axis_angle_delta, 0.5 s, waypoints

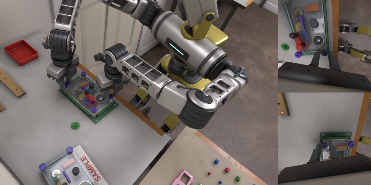R 488 -184 57, 0 0 -100, -94 -35 0, 26. L 378 -45 58, 0 0 -100, -98 17 0, 26. Base. Camera 719 316 737, -51 -36 -78, -74 65 18

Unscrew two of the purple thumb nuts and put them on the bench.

right position: 0.0 0.0 0.0; rotation: 0.00 0.00 -1.00 37.2; gripper: 0.0
left position: 0.0 0.0 0.0; rotation: 0.00 0.00 -1.00 37.2; gripper: 0.0
base: 0.0 0.0 0.0
